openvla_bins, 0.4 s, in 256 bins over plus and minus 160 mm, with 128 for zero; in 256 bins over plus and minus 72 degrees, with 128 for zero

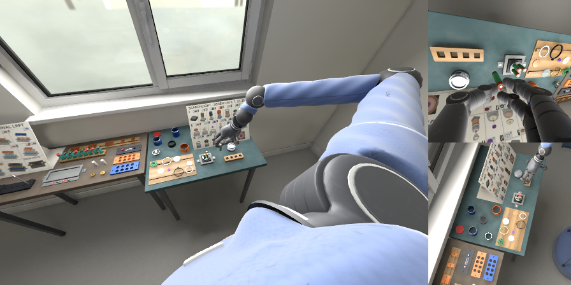R 41 4 855, -36 48 80, -91 1 -42, 1, tips 0 -13 176, 15 15 179, -15 6 176. Head -35 46. Camera 763, 0 -69 -72

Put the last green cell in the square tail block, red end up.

61 129 124 129 107 109 0 128 128 128 128 128 128 128 128 128 128 128
